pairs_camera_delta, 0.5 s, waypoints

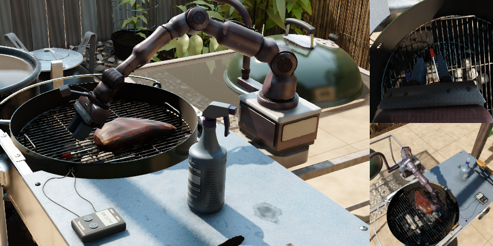R -300 25 1662, -58 79 20, -51 -54 66, 26. Camera 1641, 2 -90 -44

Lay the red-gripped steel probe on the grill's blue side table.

position x=-20 y=+27 z=+7 rotation rx=-0.6 ry=-0.2 rz=-0.6
